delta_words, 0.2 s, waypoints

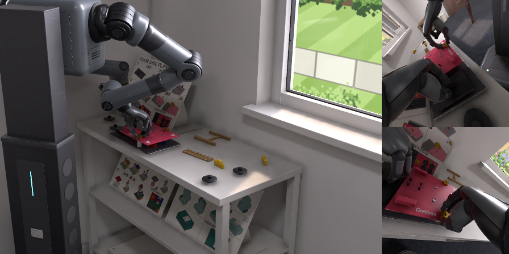R -206 785 2069, 0 100 1, 94 0 34, 16, tips 13 30 122, 25 61 124, 6 65 125, -13 41 57. L -260 802 2238, 0 100 -1, -63 1 77, 8, tips 17 -33 123, 24 -58 125, 6 -58 125, -14 -43 56. Base. Camera 849, 0 34 94, 100 0 0

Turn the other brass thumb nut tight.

R near 2 tipnear 1 cw 9 close 15t509529488i499486495m500482492r500500500 L left 1 down 4 tipaway 0 close 8t503482494i500510497m500509496r500500500 B500500500
